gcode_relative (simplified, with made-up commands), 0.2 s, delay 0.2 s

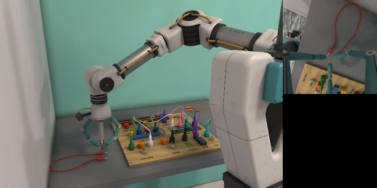R 483 229 35, -1 -1 -100, 97 -26 -1, 25, tips 0 -19 167, 17 10 167, -16 9 167. Base. Camera -262 416 516, 86 -40 -31, -43 -90 -1

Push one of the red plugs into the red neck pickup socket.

G91 G1 X0.0 Y-0.1 Z-0.6 A0.0 B0.0 C0.0 S24.9
